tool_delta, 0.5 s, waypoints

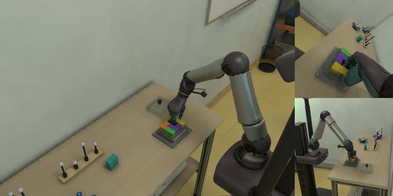R 153 946 984, 0 100 -1, -67 0 -74, 14, tips 15 27 124, 15 68 125, 6 45 63, -10 42 56, -22 42 51. Base. Camera 1008, 0 63 78, 100 1 0

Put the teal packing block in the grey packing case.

R488563458500500526517t500487500i500511500m500499510r500499506l501497505
